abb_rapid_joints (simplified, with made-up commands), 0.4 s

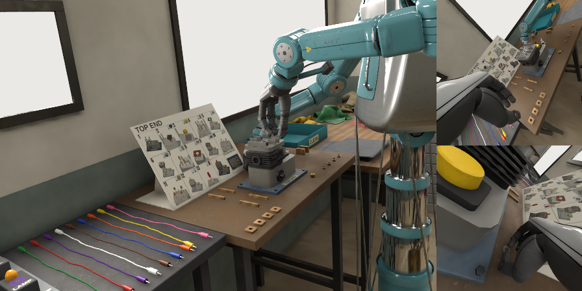R joints 26 20 -28 52 62 -43 -54, 488 -220 -4, 0 1 -100, 71 70 0, 4, tips 18 32 107, 18 59 108, 7 43 69. L joints 45 73 -55 118 86 -51 -19, 390 269 275, 0 0 -100, -57 82 0, 18, tips 15 -30 124, 21 -63 126, 4 -63 126. Torso joints 510. Base. Camera 389 1170 498, 16 -95 -26, -99 -13 -10
T_ROB_R: MoveAbsJ [26.2,19.9,-28.5,52.2,61.9,-42.7,-54.1], v10, fine, tool0;
T_ROB_R: g_MoveTo 4.0;
T_ROB_R: Set_thumb [18.3,32.4,106.5];
T_ROB_R: Set_index [18.5,59.3,107.6];
T_ROB_R: Set_middle [6.7,43.4,68.9];
T_ROB_L: MoveAbsJ [44.8,73.4,-54.8,117.6,86.0,-51.4,-18.7], v10, fine, tool0;
T_ROB_L: g_MoveTo 18.2;
T_ROB_L: Set_thumb [15.0,-30.0,124.2];
T_ROB_L: Set_index [20.8,-62.9,125.7];
T_ROB_L: Set_middle [3.7,-63.5,125.5];
Set_torso [509.6];
Set_base [0.0,0.0,0.0];

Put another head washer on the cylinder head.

T_ROB_R: MoveAbsJ [25.7,20.7,-28.6,54.7,60.9,-43.6,-52.1], v30, fine, tool0;
T_ROB_R: g_MoveTo 0.4;
T_ROB_R: Set_thumb [18.4,34.9,105.3];
T_ROB_R: Set_index [19.2,55.3,105.7];
T_ROB_R: Set_middle [6.7,43.4,65.0];
T_ROB_L: g_MoveTo 18.6;
T_ROB_L: Set_thumb [15.0,-30.1,124.2];
T_ROB_L: Set_index [20.8,-63.1,125.7];
T_ROB_L: Set_middle [3.7,-64.4,125.6];
